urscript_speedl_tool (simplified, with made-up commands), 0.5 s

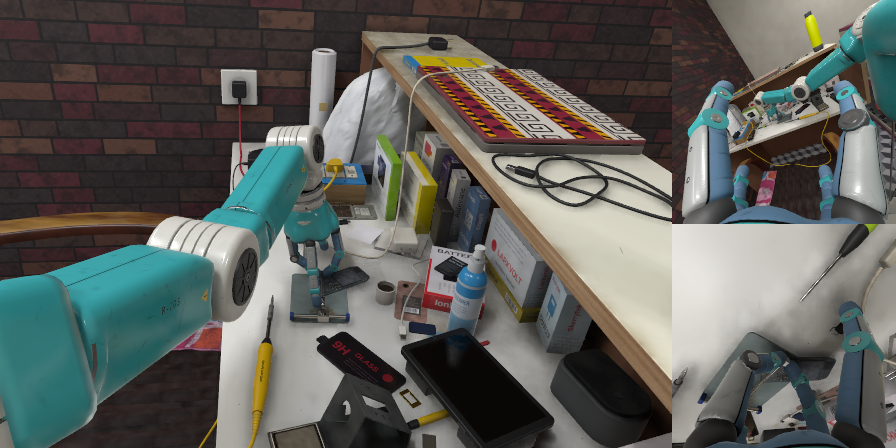R 9 511 713, 22 98 -2, 97 -22 -5, 2, tips 0 -6 121, 77 0 121, 0 9 122, -78 0 121. L -565 202 393, 97 7 22, 23 -31 -92, 126, tips 0 73 123, 73 0 123, 0 -73 123, -73 0 123. Camera 528, 3 51 86, 100 -7 0

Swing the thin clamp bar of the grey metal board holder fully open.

right: speedl(in_tool([0.003, -0.014, -0.003, 0.00, 0.01, -0.07]), a=5)
right: rq_move(255)
right: set_thumb([0.000, 0.000, 0.000])
right: set_index([-0.004, 0.000, 0.002])
right: set_middle([0.000, 0.000, 0.000])
right: set_ring([0.006, 0.000, 0.002])
left: speedl(in_tool([0.000, 0.000, 0.000, 0.00, 0.00, 0.00]), a=5)
left: rq_move(0)
left: set_thumb([0.000, 0.000, 0.000])
left: set_index([0.000, 0.000, 0.000])
left: set_middle([0.000, 0.000, 0.000])
left: set_ring([0.000, 0.000, 0.000])
